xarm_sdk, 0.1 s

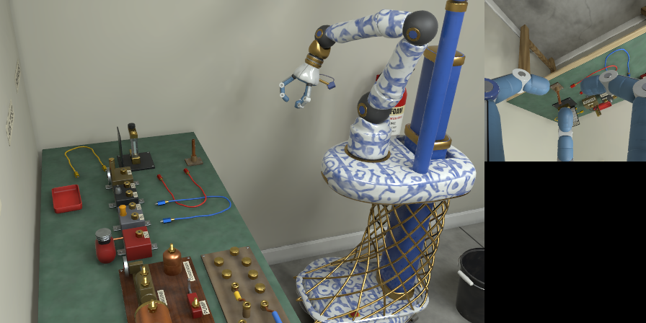R 315 -99 1077, 40 6 -91, 72 59 35, 38, tips 0 -27 132, 23 13 133, -23 14 132. Base. Camera 863 1452 1750, -21 -85 -48, -97 22 2
arm.set_servo_cartesian([314.9, -98.7, 1076.8, 158.8, 11.4, 124.9])
arm.set_gripper_position(226)
arm.move_thumb(0.0, -27.2, 132.3)
arm.move_index(23.0, 13.4, 132.7)
arm.move_middle(-23.2, 13.6, 132.3)
base.move(0.0, 0.0, 0.0)

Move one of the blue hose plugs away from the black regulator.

arm.set_servo_cartesian([329.7, -83.0, 1060.4, 162.6, 13.0, 134.2])
arm.set_gripper_position(230)
arm.move_thumb(0.0, -27.2, 132.0)
arm.move_index(23.5, 13.1, 132.6)
arm.move_middle(-23.5, 13.9, 132.5)
